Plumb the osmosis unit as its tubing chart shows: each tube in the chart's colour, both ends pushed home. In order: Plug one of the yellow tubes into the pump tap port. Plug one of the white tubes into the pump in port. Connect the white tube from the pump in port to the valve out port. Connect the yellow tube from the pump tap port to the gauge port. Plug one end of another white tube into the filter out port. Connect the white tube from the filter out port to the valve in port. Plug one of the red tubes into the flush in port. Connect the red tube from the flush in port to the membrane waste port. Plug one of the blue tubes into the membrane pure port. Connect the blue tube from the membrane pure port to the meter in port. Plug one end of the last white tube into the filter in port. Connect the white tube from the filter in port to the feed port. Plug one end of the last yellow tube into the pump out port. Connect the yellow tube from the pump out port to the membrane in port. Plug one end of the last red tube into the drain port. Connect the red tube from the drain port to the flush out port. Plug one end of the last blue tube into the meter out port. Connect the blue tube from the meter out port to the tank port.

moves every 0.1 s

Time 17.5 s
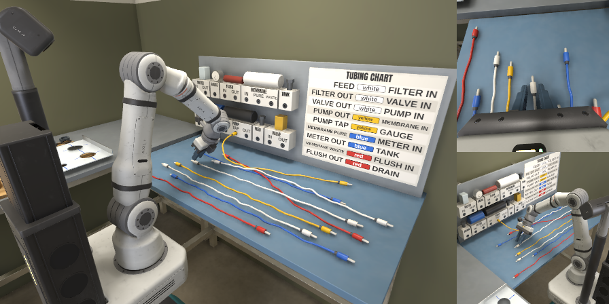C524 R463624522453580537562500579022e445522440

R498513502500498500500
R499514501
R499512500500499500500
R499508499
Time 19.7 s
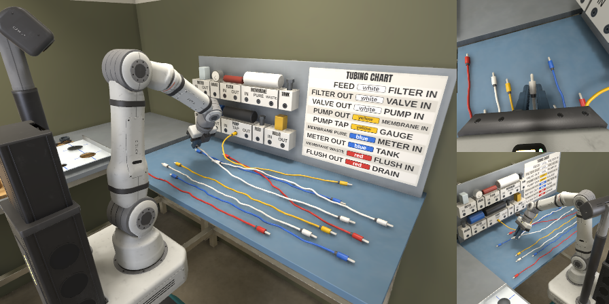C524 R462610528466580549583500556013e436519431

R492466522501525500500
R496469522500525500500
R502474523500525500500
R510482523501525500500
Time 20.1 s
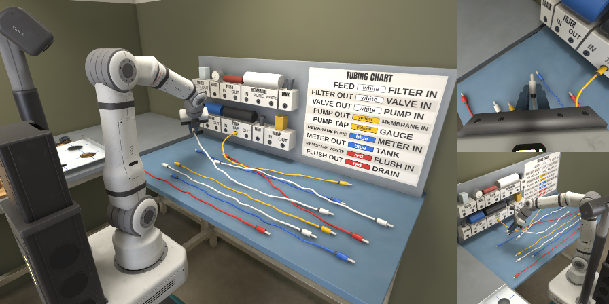C524 R461597537487581558597499522013e431519424

R516490522501525500500
R523500522501525501500
R527508522501525501500
R528515522500526500500
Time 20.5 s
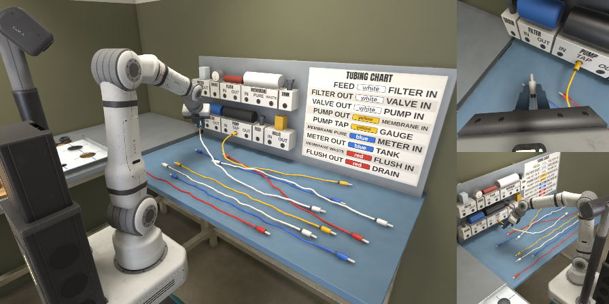C524 R470596547509580559599500485013e433519430

R527519522500525500500
R526520523501524500500
R525520522500522500500
R522518520500519500500
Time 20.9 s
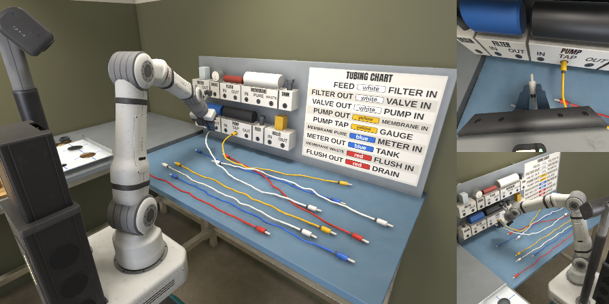C524 R480603556527580553589500455013e437522445

R520517518500516500500
R515513514500512500500
R510509511500508500500
R506505506
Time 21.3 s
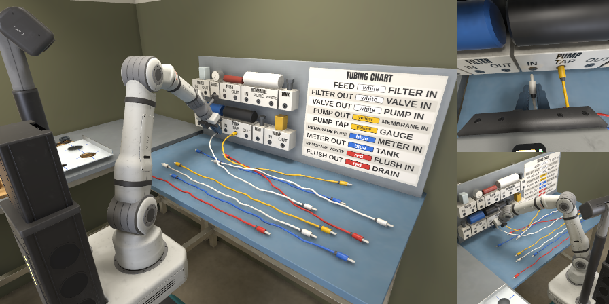C524 R488610564539580546577499436013e440526456

R503503503500502500500
hold
hold
hold
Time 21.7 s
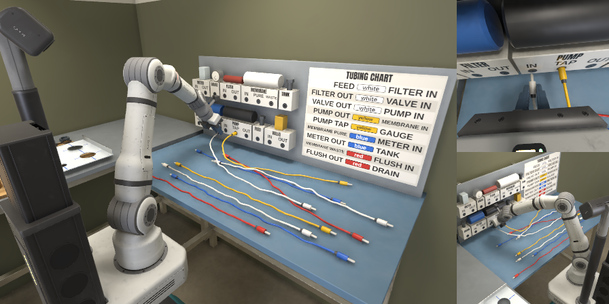C524 R489611565540580545576499435013e440527457

hold
hold
R501499500
R502499500498500501500
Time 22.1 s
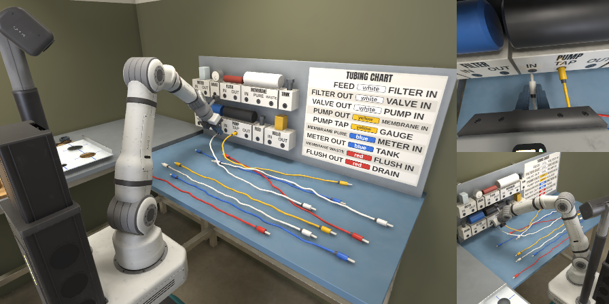C524 R489611565540580545576499435013e440527457

R502499500496500503500
R502499500496500504500
R502498500496500504500
R502499502
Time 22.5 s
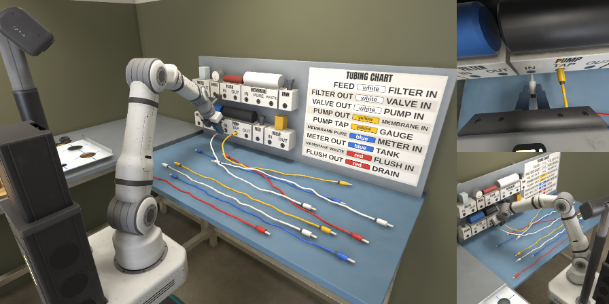C524 R490610565536584540576499435013e442527459

R503500504
R504500504
R504499504
R504499504
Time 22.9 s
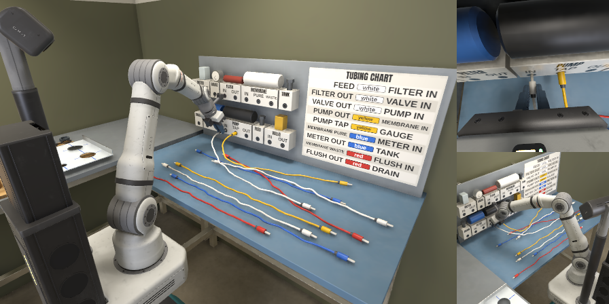C524 R491610566535585539576499435013e443528461

R505499505
R506498506
R506498505
R506498505
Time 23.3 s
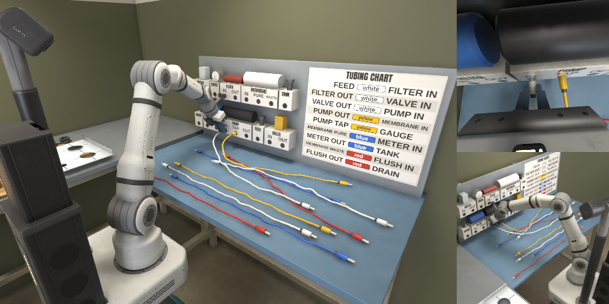C524 R492611568534585539576499435013e443530463

R506498506
R507498507
R508498507
R500500500500500500500
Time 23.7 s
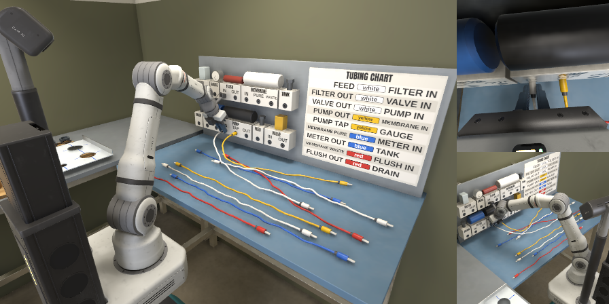C524 R493611569534586538576499435013e444530464

R501499500501500499500
hold
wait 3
R501498499
R500498499
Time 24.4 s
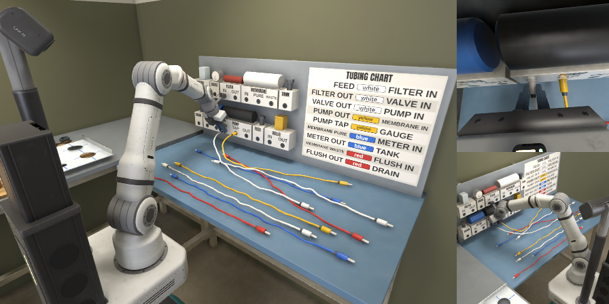C524 R493611569534585539576499435013e444530463

hold
hold
R500498499501500499515
R500498499501500499509
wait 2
